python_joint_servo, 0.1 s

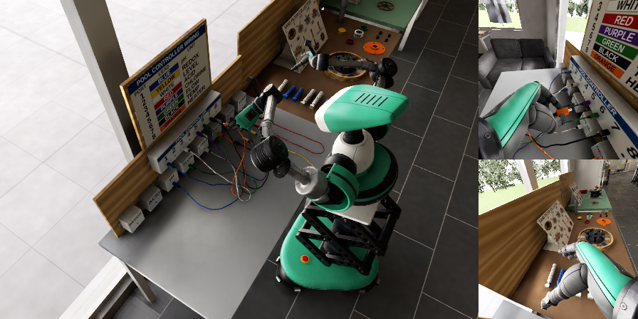R joints 149 86 -111 133 -128 103 -42, 495 -399 263, 70 0 -71, 0 -100 0, 96, tips 15 -12 123, 21 106 124, 4 106 125, -13 107 122, -28 104 102. L joints 150 25 -113 106 -96 108 -8, 548 141 283, 64 6 -76, 6 -100 -2, 2, tips 15 -35 123, 16 -59 124, 7 -45 63, -10 -42 56, -22 -42 51. Torso joints 160. Base. Camera -14 975 1353, 32 -52 -79, -85 -53 0
right.servo_j([2.602, 1.507, -1.941, 2.313, -2.240, 1.795, -0.725])
right.gripper.move(0.096)
right.move_thumb(0.015, -0.012, 0.123)
right.move_index(0.021, 0.106, 0.124)
right.move_middle(0.004, 0.106, 0.125)
right.move_ring(-0.013, 0.107, 0.122)
right.move_little(-0.028, 0.104, 0.102)
left.servo_j([2.613, 0.438, -1.978, 1.848, -1.676, 1.892, -0.142])
left.gripper.move(0.002)
left.move_thumb(0.015, -0.035, 0.123)
left.move_index(0.016, -0.059, 0.124)
left.move_middle(0.007, -0.045, 0.063)
left.move_ring(-0.010, -0.042, 0.056)
left.move_little(-0.022, -0.042, 0.051)
torso.move(0.160)
base.move(0.000, 0.000, 0.000)

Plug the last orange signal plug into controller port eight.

right.servo_j([2.602, 1.507, -1.941, 2.313, -2.240, 1.794, -0.725])
left.servo_j([2.575, 0.315, -2.006, 1.799, -1.666, 1.812, -0.088])
left.gripper.move(0.000)
left.move_thumb(0.017, -0.047, 0.119)
left.move_index(0.018, -0.048, 0.120)
left.move_ring(-0.011, -0.043, 0.056)
